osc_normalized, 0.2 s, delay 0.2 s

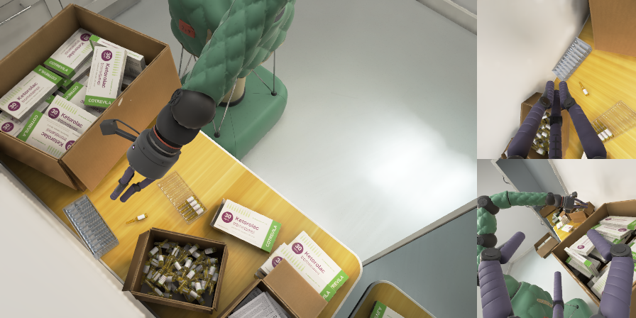R 466 -99 317, 24 97 -7, 97 -24 -3, 102. L 733 316 167, 69 -19 -70, -51 -81 -29, 10. Camera 830 632 884, -39 -24 -89, -64 76 8

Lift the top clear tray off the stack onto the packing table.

[0.002, -0.002, -0.001, 0.000, 0.000, 0.000, -1.00, 0.117, -0.009, -0.035, 0.072, 0.042, 0.023, 0.79]
